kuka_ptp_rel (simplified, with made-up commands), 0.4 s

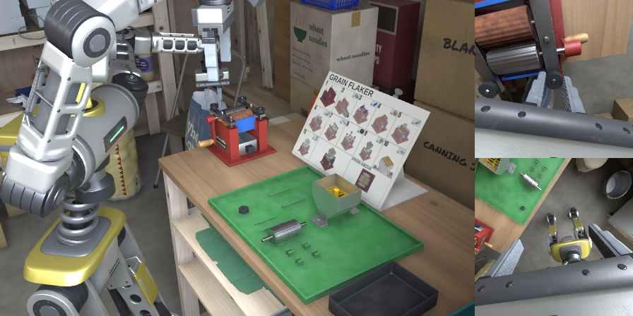R joints 157 -4 -119 61 -19 103 -125, 339 39 506, 0 0 -100, 0 -100 0, 110. L joints 67 120 -80 89 -79 80 -104, 163 655 163, 0 0 -100, -96 -29 0, 28. Torso joints 450. Base. Camera 564 -904 817, -18 86 -48, 98 18 -5

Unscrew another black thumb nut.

R: PTP_REL {A1 -0.04, A2 -0.05, A3 -0.01, A4 -0.13, A5 -0.01, A6 0.07, A7 -0.03}
L: PTP_REL {A1 -3.72, A2 0.30, A3 1.29, A4 -0.11, A5 2.16, A6 -1.79, A7 50.10}
L: GRIP(0.0)
